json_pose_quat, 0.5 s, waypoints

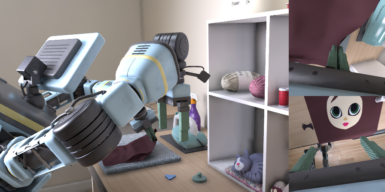R 487 -377 299, 0 0 -100, 0 -100 0, 110. L 652 177 93, 44 0 -90, 90 -4 44, 2. Camera 161 -1067 523, 34 92 -17, 94 -35 -4
{"right": {"position": [0.487, -0.377, 0.299], "rotation": [0.000, -1.000, 0.000, 0.000], "gripper": 0.110}, "left": {"position": [0.652, 0.177, 0.093], "rotation": [0.157, 0.702, 0.675, 0.166], "gripper": 0.002}}

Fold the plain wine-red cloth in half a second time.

{"right": {"position": [0.487, -0.377, 0.298]}, "left": {"position": [0.613, 0.177, 0.124], "rotation": [0.282, 0.659, 0.637, 0.285], "gripper": 0.000}}
